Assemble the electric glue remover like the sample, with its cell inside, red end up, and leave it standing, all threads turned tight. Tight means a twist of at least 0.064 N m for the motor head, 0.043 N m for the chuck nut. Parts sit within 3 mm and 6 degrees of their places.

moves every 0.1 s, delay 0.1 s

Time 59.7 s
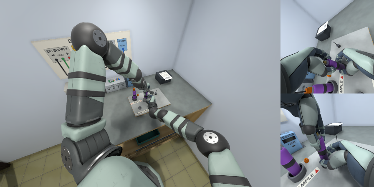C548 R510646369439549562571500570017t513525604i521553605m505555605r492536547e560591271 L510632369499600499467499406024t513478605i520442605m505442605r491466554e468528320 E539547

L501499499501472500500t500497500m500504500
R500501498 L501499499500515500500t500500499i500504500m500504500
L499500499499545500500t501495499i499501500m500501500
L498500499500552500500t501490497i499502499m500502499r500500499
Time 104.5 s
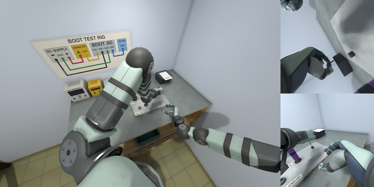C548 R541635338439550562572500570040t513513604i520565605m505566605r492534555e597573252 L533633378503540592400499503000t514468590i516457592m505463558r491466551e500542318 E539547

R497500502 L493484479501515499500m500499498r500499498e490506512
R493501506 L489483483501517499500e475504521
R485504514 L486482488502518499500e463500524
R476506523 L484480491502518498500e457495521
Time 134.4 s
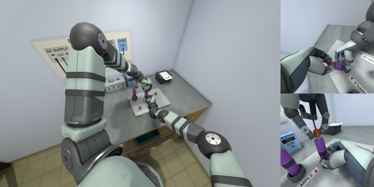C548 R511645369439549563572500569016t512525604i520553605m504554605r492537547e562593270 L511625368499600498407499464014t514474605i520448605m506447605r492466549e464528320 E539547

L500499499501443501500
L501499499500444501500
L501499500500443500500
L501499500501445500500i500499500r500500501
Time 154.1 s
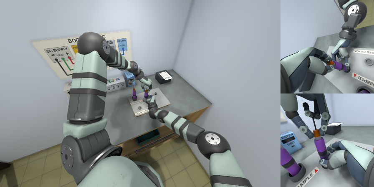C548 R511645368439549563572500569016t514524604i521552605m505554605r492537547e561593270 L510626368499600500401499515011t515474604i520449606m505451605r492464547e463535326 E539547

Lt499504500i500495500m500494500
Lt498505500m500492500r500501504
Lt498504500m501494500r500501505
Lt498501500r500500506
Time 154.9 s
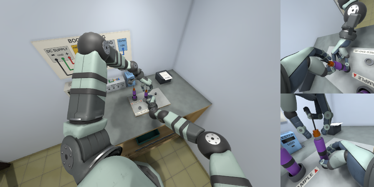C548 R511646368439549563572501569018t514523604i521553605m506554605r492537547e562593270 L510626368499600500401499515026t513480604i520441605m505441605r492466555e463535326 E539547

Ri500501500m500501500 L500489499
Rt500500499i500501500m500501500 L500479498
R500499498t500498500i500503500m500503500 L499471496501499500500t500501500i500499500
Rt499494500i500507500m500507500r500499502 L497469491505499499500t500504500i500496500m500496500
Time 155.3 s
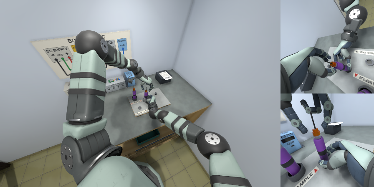C548 R511646368439549563572501569021t514522604i521554605m506556605r492537547e561593270 L510621368499600500401499515032t513483604i520439605m506438605r492466555e462532324 E539547

R501498498t499490500i499510500m500511500r500498505 L493472484509500496500
R503496496t499490500i499511500m500511500r500498505 L490480477512500494500
R506494492t499494500m500506500r500498506 L487487473513500494500
R512490487r500499504 L488491475512500494500
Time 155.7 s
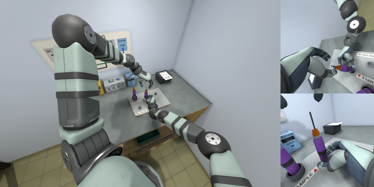C548 R511646368439549563572501569039t513513604i520563605m505566605r492535551e562593270 L508610363504599511401503514039t512486604i520435605m506434605r492466555e458522313 E539547

R517486482 L491492479510500495500
R519484480r500500502 L495494486508500497500
R518485480r500500501 L497497491505500498500
R514489485
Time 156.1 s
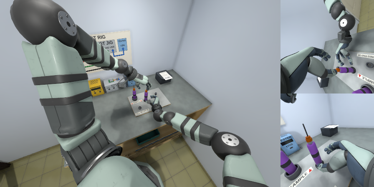C548 R517641362439549563572500569044t513511604i520567605m506568605r492534555e572587268 L504607355511596526401508515039t512486604i520435605m506434605r492466555e455515304 E539547

R508493490 L499499498
R503496495
hold
hold
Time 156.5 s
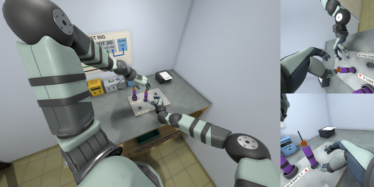C548 R521638357439549563572500569044t513511604i520567605m506568605r492534555e578584266 L504607355512595528401508515039t512486604i520435605m506434605r492466555e454515303 E539547

hold
hold
hold
hold
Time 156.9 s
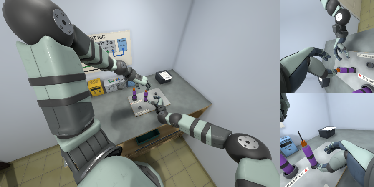C548 R521637357439549563572500569044t513511604i520567605m506568605r492534555e578584266 L504607355512595528401508515039t512486604i520435605m506434605r492466555e454515303 E539547

hold
hold
hold
hold
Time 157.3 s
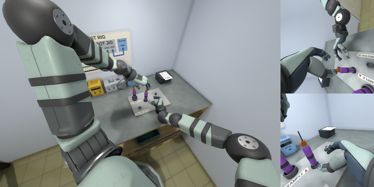C548 R521637357439549563572500569044t513511604i520567605m506568605r492534555e578584265 L504607355512595527401508515039t512486604i520435605m506434605r492466555e454515303 E539547

done
